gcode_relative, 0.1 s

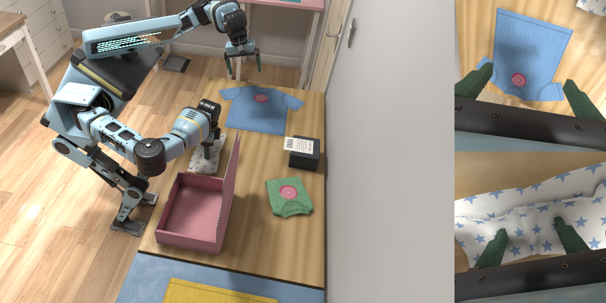R 503 -118 793, 0 0 -100, -5 100 0, 73. L 591 132 1036, 24 1 -97, -97 -5 -24, 110. Base. Camera 755 -1097 1813, -12 69 -71, 98 21 4

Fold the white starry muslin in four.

T1 G91 G1 X0.0 Y0.0 Z-1.1 A0.0 B-0.1 C0.0 S69.7
